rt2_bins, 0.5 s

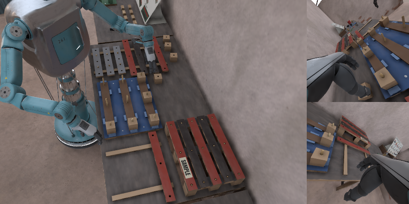R 580 -360 147, 0 0 -100, 98 20 0, 82, tips 15 -2 125, 21 95 126, 4 95 126. L 539 241 148, 0 0 -100, -81 59 0, 71, tips 15 -4 124, 21 -89 125, 4 -89 126. Base. Camera 1136 -761 1245, -30 55 -78, 85 53 5

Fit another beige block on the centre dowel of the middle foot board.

0 128 128 128 128 128 128 36 128 128 128 128 128 128 128 128 128 145 146 103 128 128 108 67 128 128 128 128 128 128 128 128 128 128 128 128
